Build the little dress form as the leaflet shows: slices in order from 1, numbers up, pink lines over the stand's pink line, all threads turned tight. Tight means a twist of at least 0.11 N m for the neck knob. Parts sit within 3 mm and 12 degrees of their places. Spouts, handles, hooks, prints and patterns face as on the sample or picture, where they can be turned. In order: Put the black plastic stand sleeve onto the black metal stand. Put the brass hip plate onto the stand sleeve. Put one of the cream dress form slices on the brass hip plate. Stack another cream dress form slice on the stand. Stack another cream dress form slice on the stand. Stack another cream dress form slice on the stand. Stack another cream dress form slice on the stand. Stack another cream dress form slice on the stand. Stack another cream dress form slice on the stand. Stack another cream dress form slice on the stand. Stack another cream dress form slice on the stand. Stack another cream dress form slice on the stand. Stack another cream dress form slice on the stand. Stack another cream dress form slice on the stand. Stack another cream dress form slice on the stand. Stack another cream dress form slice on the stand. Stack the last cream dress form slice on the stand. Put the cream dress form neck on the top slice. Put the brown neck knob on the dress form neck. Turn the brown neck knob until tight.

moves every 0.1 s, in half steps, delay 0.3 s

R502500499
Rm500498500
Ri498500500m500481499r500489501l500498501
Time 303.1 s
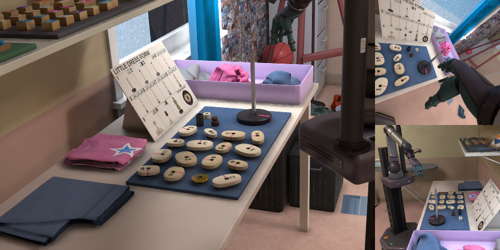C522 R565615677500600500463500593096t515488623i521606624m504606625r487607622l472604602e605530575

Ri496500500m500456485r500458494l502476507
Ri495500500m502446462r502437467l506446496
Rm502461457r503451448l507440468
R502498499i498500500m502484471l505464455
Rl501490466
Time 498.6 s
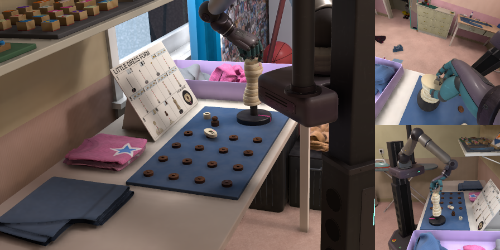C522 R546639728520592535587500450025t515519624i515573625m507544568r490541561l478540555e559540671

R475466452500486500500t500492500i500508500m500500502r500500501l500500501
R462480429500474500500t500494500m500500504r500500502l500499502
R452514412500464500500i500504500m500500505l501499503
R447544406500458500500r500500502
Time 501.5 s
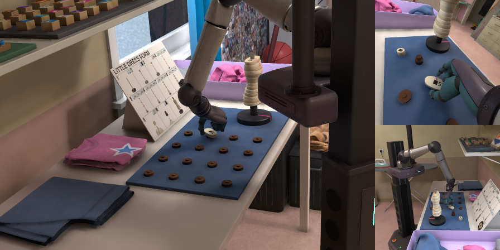C522 R503693693483591537591500541027t515517624i515576626m506544574r490541566l479539560e524568665

R502498499t500504500i500494500
Rt500501500i500496500
Rt500504499i500495498l500500499
Rt501506499i501493498m500500497r500500497l501500497
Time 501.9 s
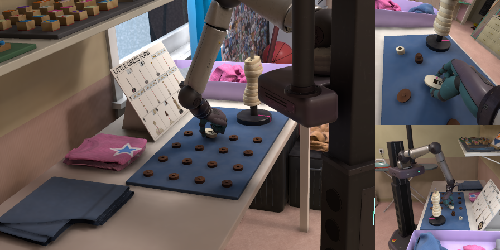C522 R503694693483591537591500541020t515521624i515569626m506544574r490541566l479539560e524568665

Rt501507499
Rt500508499i500493499m500500497r500500497l501501497
R502482499500502500500m500500497r500500497l500500498
R504456498500506500500m500500497l500500498
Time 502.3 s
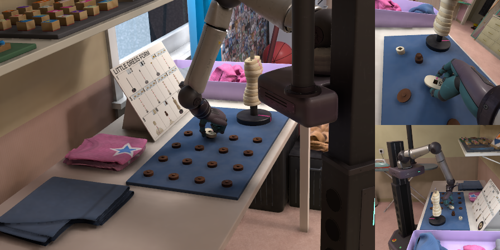C522 R503694693483591537591500541019t515521624i516568625m506544571r490541564l479539557e524568665

R509420505500514500500m500500497r500500497l500501498
R519390511500526500500
R531370523500536500500t501507499m500500498r500501498l500501499
R544366532500542500500
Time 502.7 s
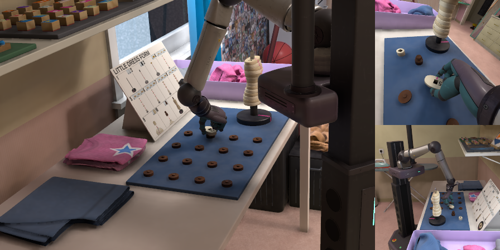C522 R504689693484591538592500539019t515522624i515568626m506544568r490541560l479540554e525564665

R555368541500544500500
R562370546500544500500
R565372549500544500500
R566374551500544500500
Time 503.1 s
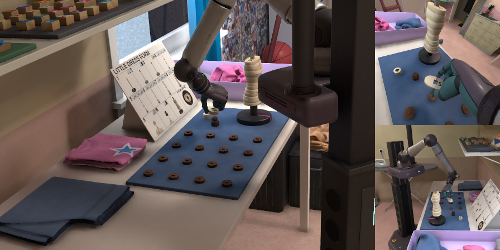C522 R510668698492591540598500519019t515522624i515568626m506544566r490541559l479541553e535550665

R566376551500544500500
R569376552500544500500
R569378554500544500500
R573380556500544500500
